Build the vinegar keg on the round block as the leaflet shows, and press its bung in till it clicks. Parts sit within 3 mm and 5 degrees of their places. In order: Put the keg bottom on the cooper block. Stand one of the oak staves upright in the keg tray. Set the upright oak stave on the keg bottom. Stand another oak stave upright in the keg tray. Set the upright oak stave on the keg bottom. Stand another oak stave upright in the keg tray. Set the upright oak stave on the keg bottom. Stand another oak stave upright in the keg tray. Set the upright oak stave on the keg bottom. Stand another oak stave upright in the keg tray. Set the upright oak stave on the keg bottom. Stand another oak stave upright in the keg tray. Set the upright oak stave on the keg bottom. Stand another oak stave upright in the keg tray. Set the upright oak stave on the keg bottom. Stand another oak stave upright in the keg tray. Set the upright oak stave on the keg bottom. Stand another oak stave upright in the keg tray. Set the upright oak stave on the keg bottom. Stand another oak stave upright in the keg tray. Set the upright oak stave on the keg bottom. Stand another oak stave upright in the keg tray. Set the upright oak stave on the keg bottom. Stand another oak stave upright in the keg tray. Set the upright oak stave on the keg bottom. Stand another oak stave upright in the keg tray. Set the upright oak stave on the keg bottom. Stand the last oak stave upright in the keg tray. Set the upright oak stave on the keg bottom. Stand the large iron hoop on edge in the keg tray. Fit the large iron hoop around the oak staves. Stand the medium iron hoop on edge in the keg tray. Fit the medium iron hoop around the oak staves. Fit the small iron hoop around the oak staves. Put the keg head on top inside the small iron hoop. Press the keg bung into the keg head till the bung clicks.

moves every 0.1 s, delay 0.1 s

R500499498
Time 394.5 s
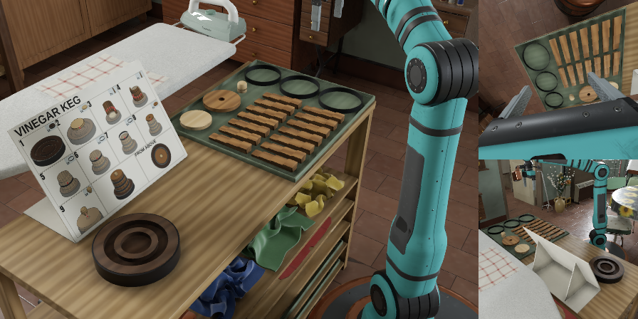C537 R563657618500600500438500422110

R494503498500501500500
R484510497500502500500
R469519495500503500500
R455528493500504500500
R443535491500506500500
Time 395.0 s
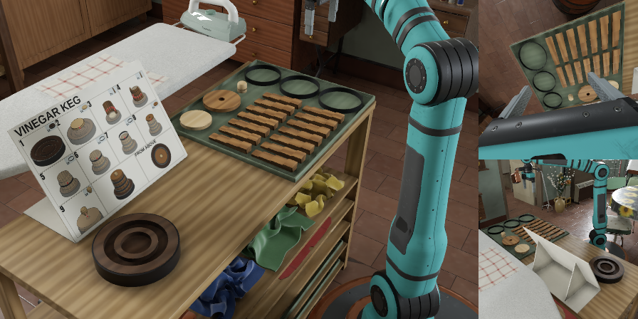C537 R557661618500600500436500423110

R436540490500507500500
R433542490501507501500
R432543490501507501500
R431543490501507501500
R431544490500507501500
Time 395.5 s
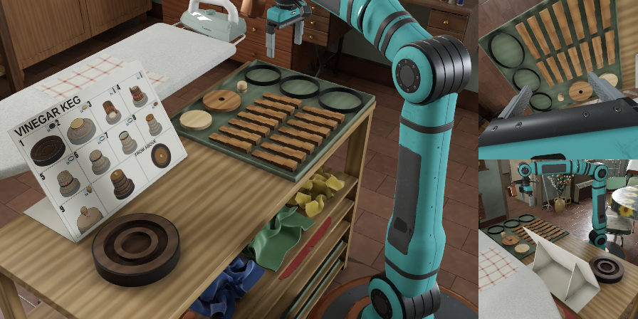C537 R531678615501600500429500430110

R431544490500507501500
R431544490500507501500
R430544490500507501500
R430544490500508501500
R430544490500508501500
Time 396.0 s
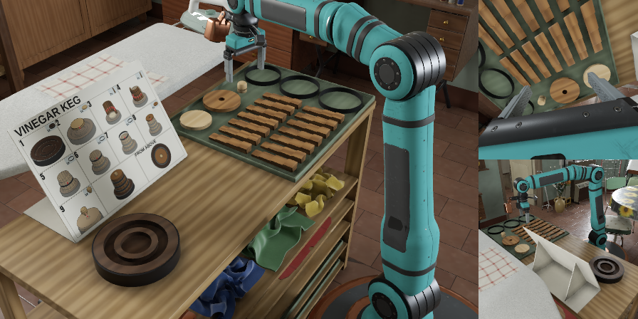C537 R503697612500600500422500437110

R431544490500507501500
R434541490500507501500
R440538491501506501500
R451531493501505500500
R464523495500504500500
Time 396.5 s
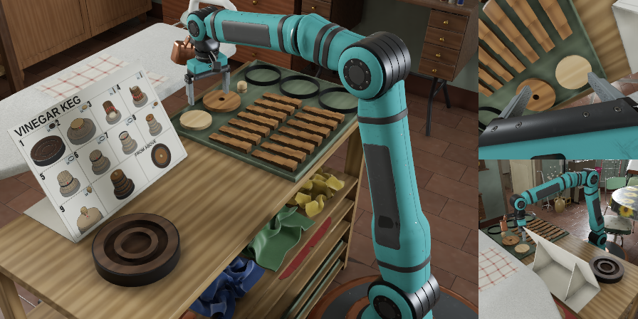C537 R477714608500600500416500445110

R477514496
R487507498500502501500
R493502498
R497500499
hold
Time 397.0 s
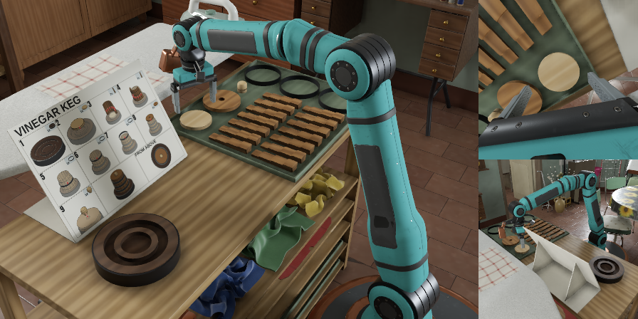C537 R468719607500600500415500448110

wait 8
R501498499
R501497498
hold
hold
hold
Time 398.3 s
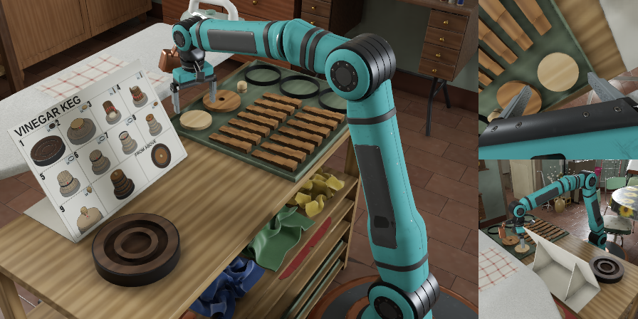C537 R468719607500600500415500448110

R500501499
R501508499
R501517499
R501524498
R501526498
R500524498
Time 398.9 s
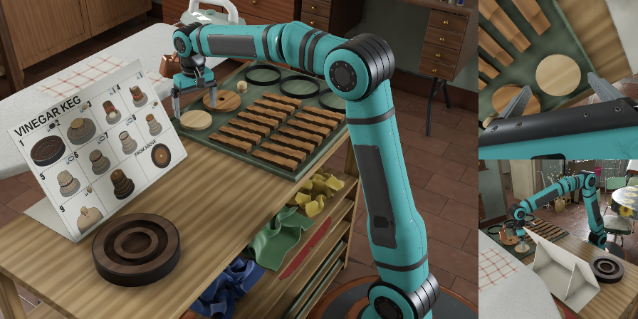C537 R468725607500600500415500448110

R500521499
R501514499
hold
hold
hold
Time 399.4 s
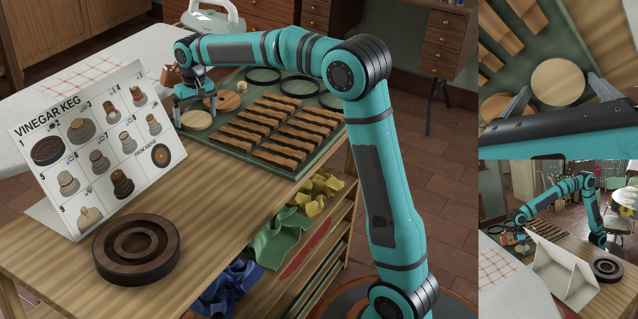C537 R468732607500600500415500448110

R500499499500500500475
hold
hold
hold
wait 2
R500485500
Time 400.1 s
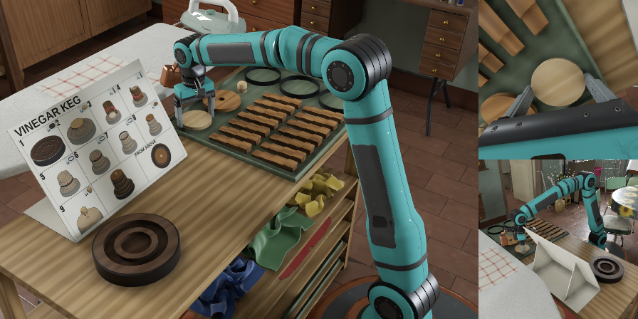C537 R468732607500600500415500448096

R500471499
R500454495
R499444489
R497439480
R495436472
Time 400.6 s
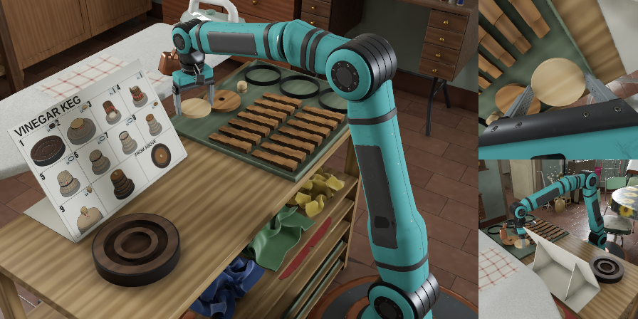C537 R468718605500600500415500448096

R495436466
R494437462
R493441456
R492447450
R490457443
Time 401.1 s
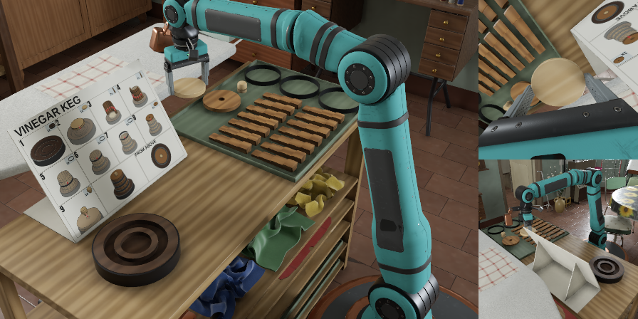C537 R465693591500600501415500448096

R489466437
R488477433
R488486430
R488493428
R488497427
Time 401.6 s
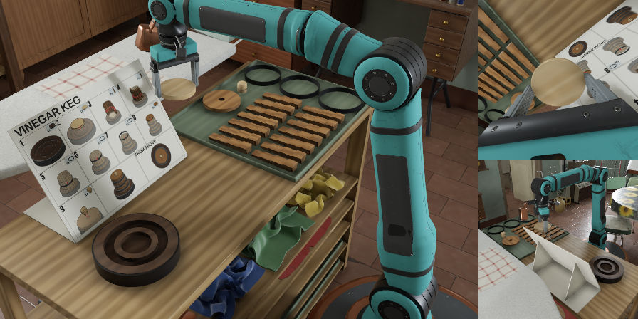C537 R460682565500600501415501448096

R488498427
R488499427
R488499428
R488499428
R488499428
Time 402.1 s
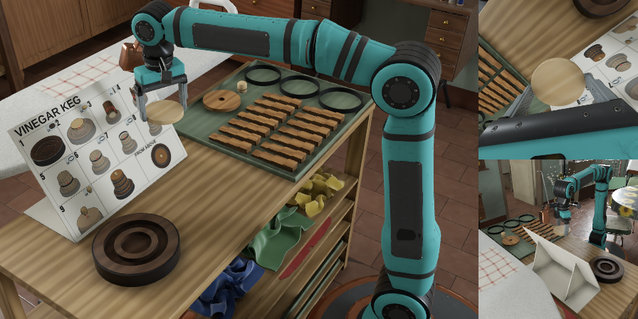C537 R454682536500600501415501448096

R488499428
R488501428
R488504428
R488511430
R488519432
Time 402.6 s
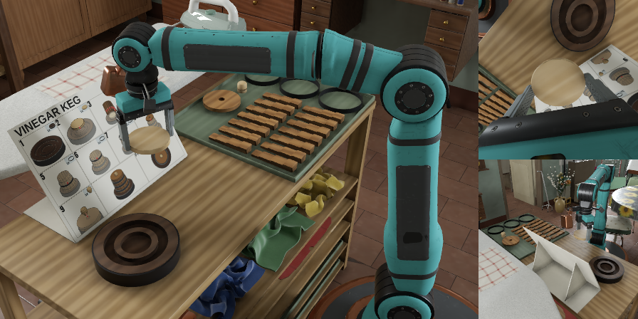C537 R449683506500600501415501448096

R489529437
R491539442
R492548448
R493554454
R494554462
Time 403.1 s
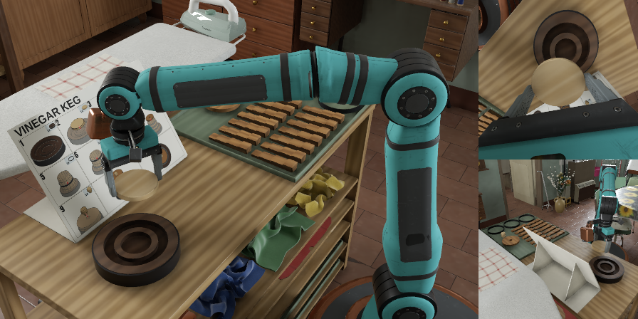C537 R444697482500600501415501448096

R495551469
R498542479
R500533488
R501521495
R501513498
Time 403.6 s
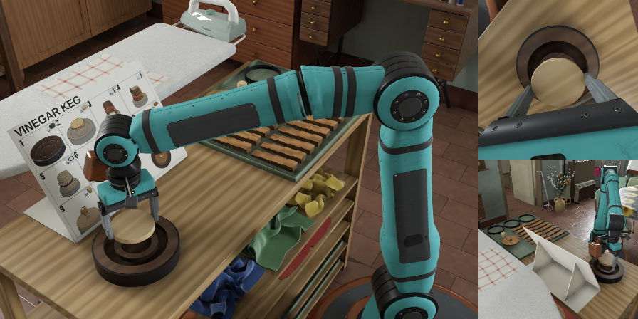C537 R442716472500600500415500448096

hold
R501502500
hold
hold
hold
hold
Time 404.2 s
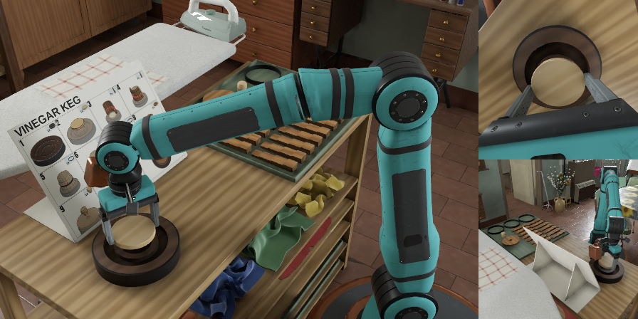C537 R442718472500600500415500448096

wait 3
R501498501
hold
hold
R502503501
R503508501
R504513501
R503513501
R503509501
hold
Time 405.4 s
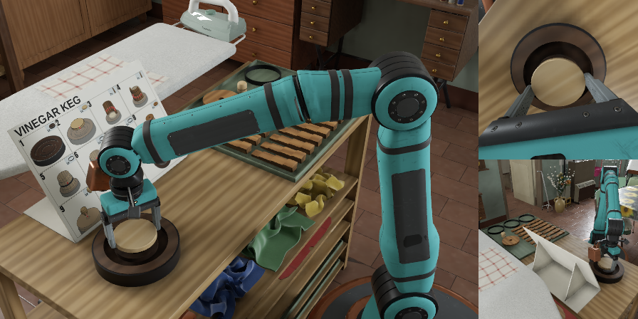C537 R443722472500600500415500448096

hold
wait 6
R501499500
R500500499
R500502499
R500503499
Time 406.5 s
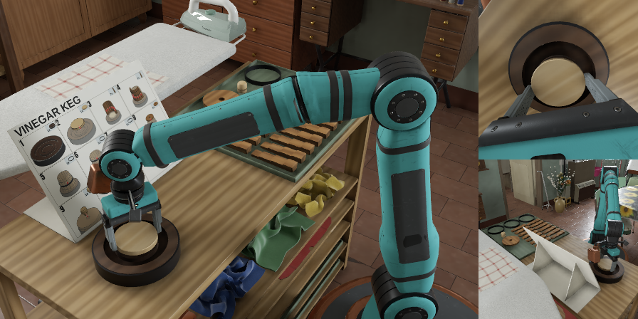C537 R443724472500600500415500448096

R501505500
R501505500
R502505500
hold
R501498500
hold
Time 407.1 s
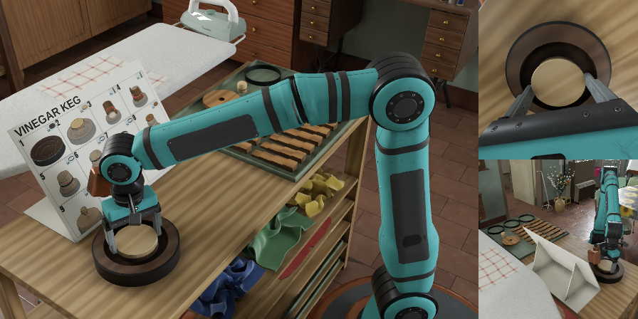C537 R442726472500600500415500448096

hold
hold
hold
hold
R501499500500500500514
R501499500500500500510
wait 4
R502486501
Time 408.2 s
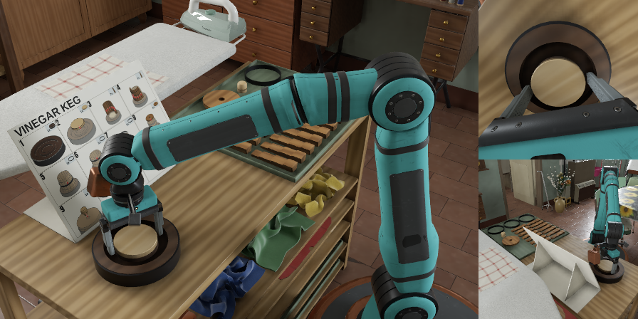C537 R442726472500600500415500448106

R504474503500499500500
R513469516499498500500
R523474530498496499500
R535485547497494497500
R542494557496493497460
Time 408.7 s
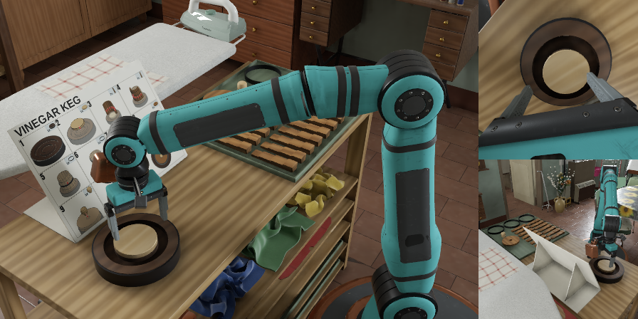C537 R447718477501600499416500446106

R547500563496492496460
R548502565496492496460
R549503566496492496463
R549503566497492496500
R549504567497492496500
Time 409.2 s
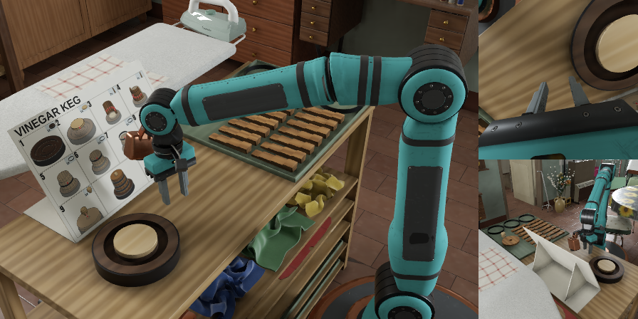C537 R465718503506600493423500437035

R550503566497492496500
R550503567497492496500
R549503567497492496500
R549504567497492495500
R549504567497491495500
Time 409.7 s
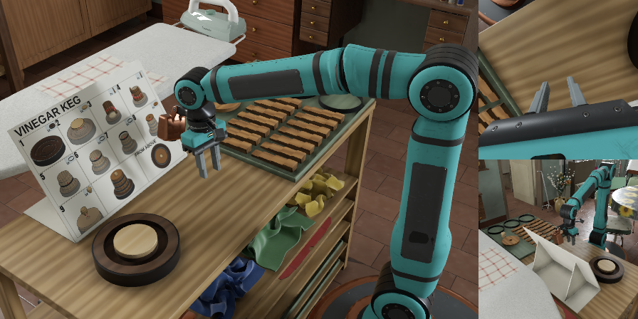C537 R485720529512599488430500428035

R549504566497491495500
R549503565497492496500
R545503561497493496500
R541502555497493496500
R531502543498494497500
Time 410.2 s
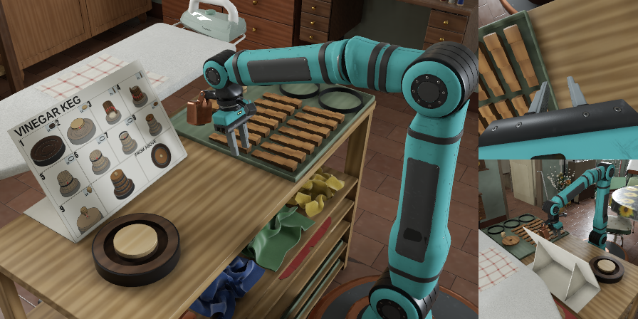C537 R504721555519597485438500421035

R522501530499496497500
R514500518
R508500510
R504500505500499500500
R502499502500499500500
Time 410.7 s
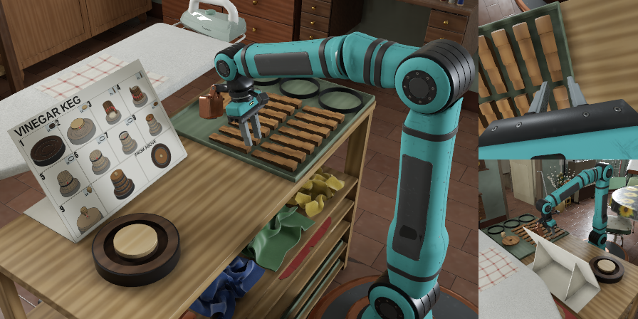C537 R512722565522596484442500419035

hold
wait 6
R500500499
hold
hold
hold
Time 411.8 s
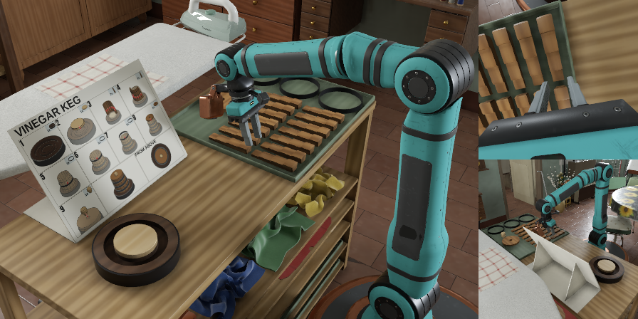C537 R512722566522596484443500418035

hold
R505506497
R508513495
R509520494
R507521495
R504521497
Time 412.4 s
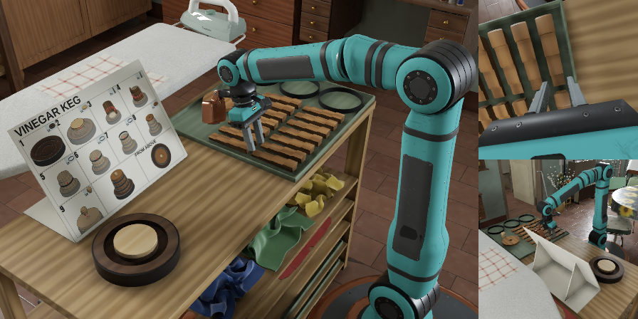C537 R514727565523596484443500418035

R502518498
R501513499
hold
hold
hold
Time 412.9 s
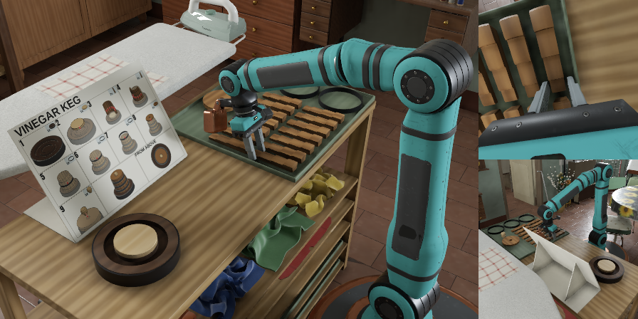C537 R514733564523596484443500418035

R500499500500499500479
hold
hold
hold
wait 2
R501485499
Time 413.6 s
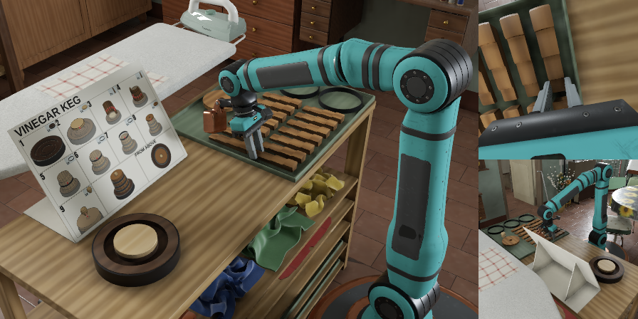C537 R514733564523596484443500418025

R501471500501501500500
R501456501503502502500
R501450503507503504500
R501453506512506507500
R501460508516508509500
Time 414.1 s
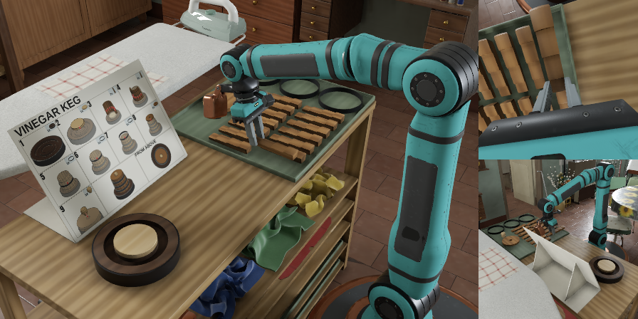C537 R514720565520597488441502419025

R501468509519509510500
R501473509520510511500
R503476508520510512500
R504478506520510512500
R505479504521510512500
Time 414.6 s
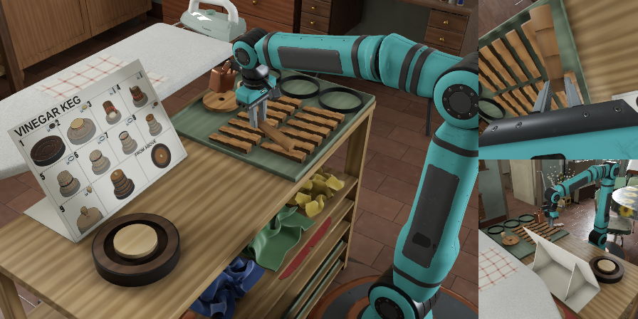C537 R515708569506599512430512430025

R505480503521510512500
R505479501521510512500
R506480499521510512500
R507481497521510512500
R508483496521510512500
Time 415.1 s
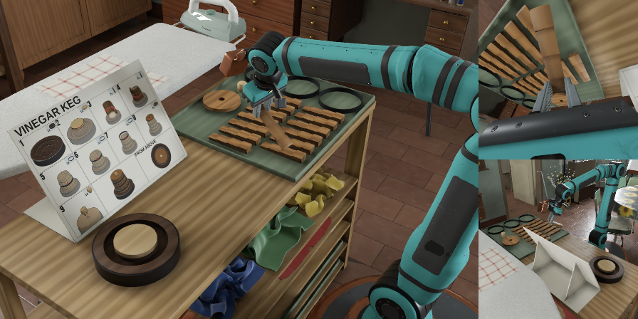C537 R517700570494591540418518445025

R508483495520510512500
R508484494520510512500
R508486492520510512500
R508487490520510512500
R508488489521510512500
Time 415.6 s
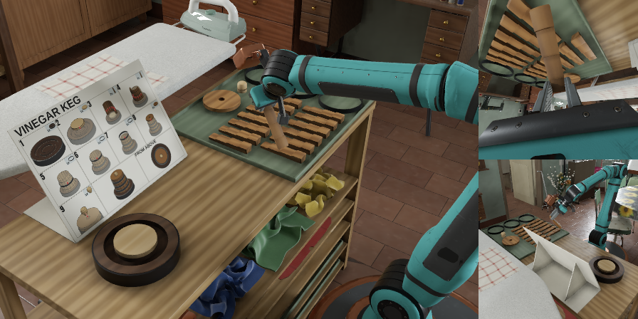C537 R520694568488574566409517463025

R508489488521510512500
R509491487521510511500
R508493486520510511500
R508496485520510512500
R507501485520510512500
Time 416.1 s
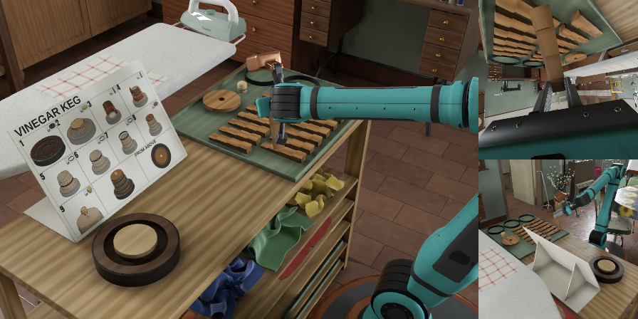C537 R523691563489550586402510481025

R507511486519509511500
R505521488516508509500
R504528491511506506500
R502529495
R501521498
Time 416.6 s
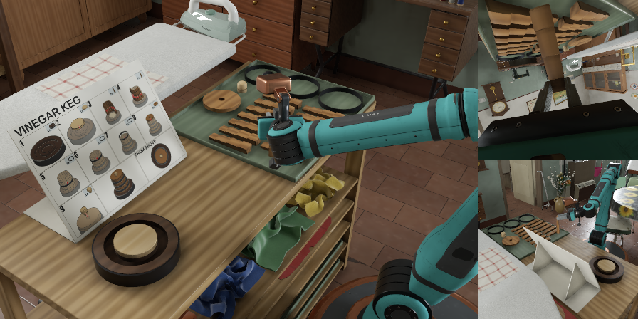C537 R525697558494528596400500493025

hold
hold
hold
hold
R501503499
R501507500
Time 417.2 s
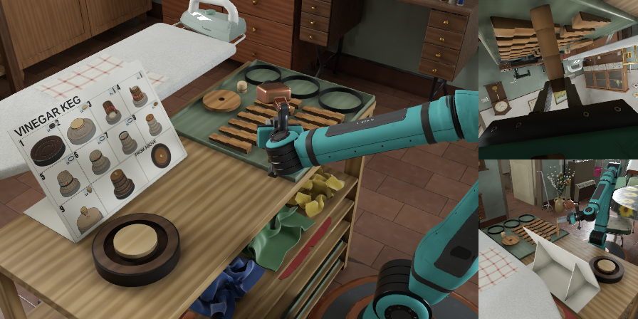C537 R525701558494527596400500494025

hold
R500504500500500500523
hold
hold
R501499499
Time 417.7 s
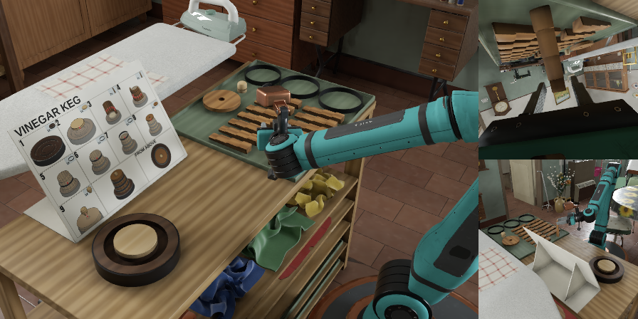C537 R525704558494527596400500494048

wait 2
R501499499496494496500
R500500500491488490500
R501500500486481485500
R500500499483476482500
R500500499483475481500
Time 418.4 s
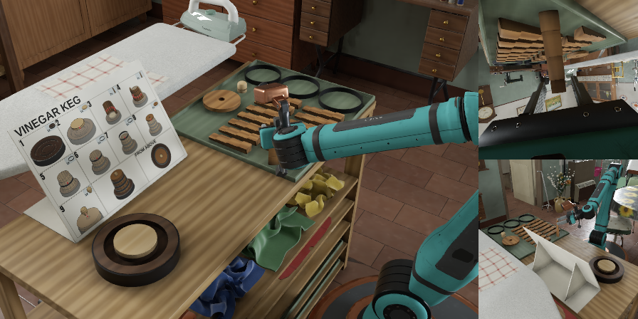C537 R525704558486538591402510481048

R500499498484475482500
R500499498484476483500
R500499499485477483500
R499499499485478483500
R499499499485478483500
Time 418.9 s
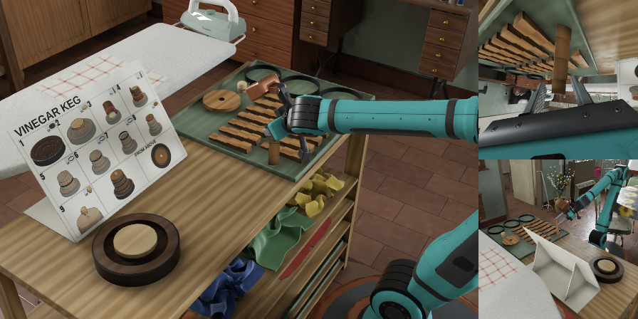C537 R525705558472564572419525446048

R499499499485478483500
R500500499483476482500
R500500499482473480500
R500500499480471478500
R500500499478468475500
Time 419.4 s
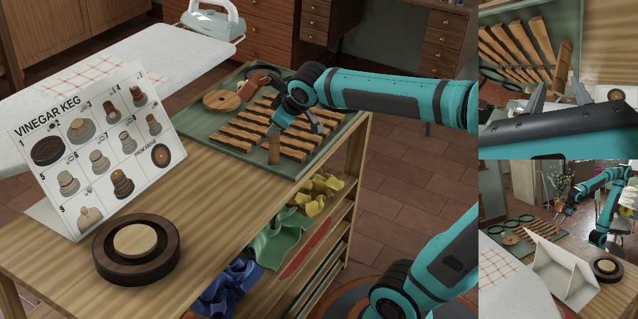C537 R525705558472585545449527418048

R500500499476467474500
R501500499476468474500
R501500499479472477500
R502500499484478482500
R502499499489485488500
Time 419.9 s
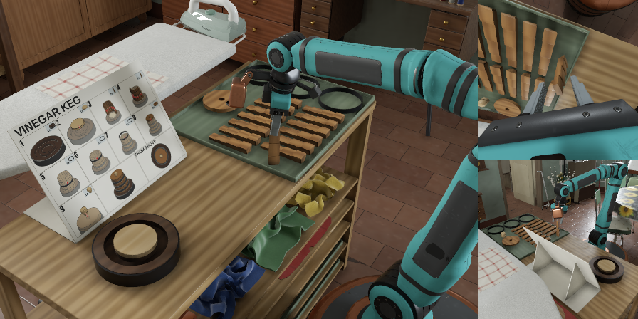C537 R525705558492599508495508400048

R502499499493491493500
R501499499497496496460
R501500499499499498460
R501500499500500499464
hold
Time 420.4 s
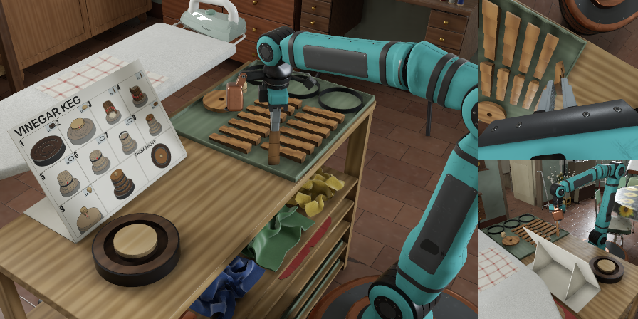C537 R525705558500600500506500400011

hold
R500499500
hold
hold
hold
R501486499
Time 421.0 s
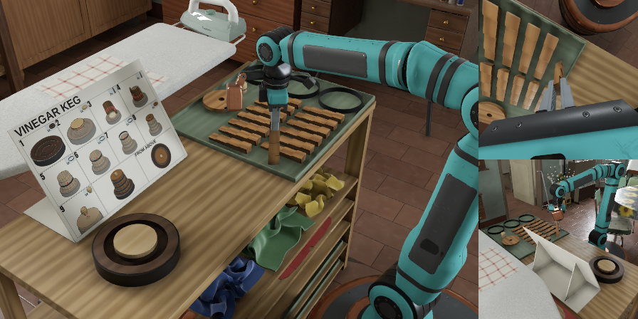C537 R525705558500600500506500400010

R501472499
R498455496500501501500
R493446491500503500500
R480453479500507500500
R468466466500511500500
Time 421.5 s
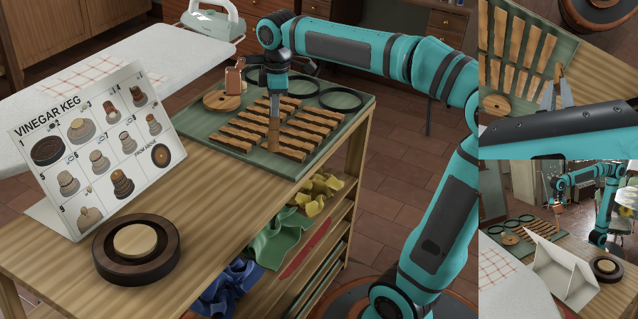C537 R524692556500600500504500400010

R457482456500515500500
R453492450499516500500
R451497448499517501500
R451499448499517501500
R450500447500517501500
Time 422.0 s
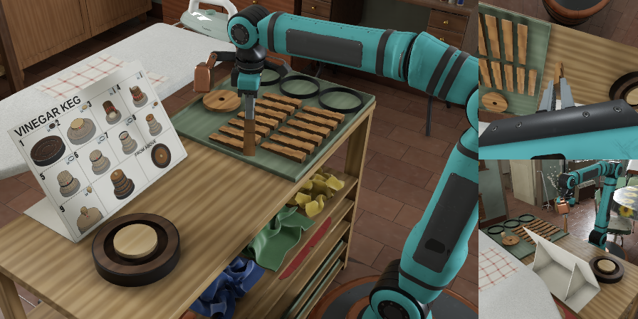C537 R506686539500600500484500401010

R450500448500518501500
R449500447499518501500
R450500448499518501500
R450501447499517500500
R450501448499517500500
